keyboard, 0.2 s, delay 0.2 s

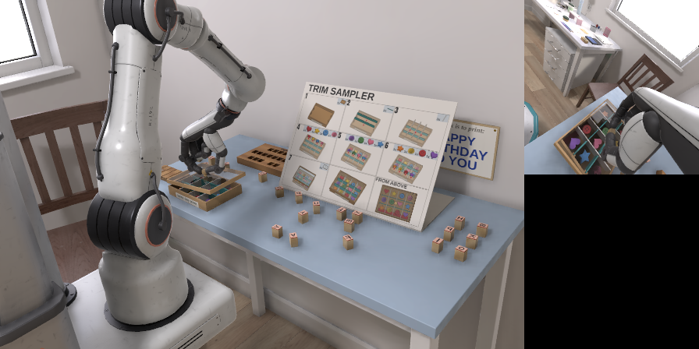R -207 562 1202, -3 100 -3, -91 -2 41, 2, tips 24 48 154, 26 79 157, 9 64 89, -14 61 79, -31 59 72. Base. Camera 623, -4 43 90, 100 8 0

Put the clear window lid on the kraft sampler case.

> a1 r1 x2
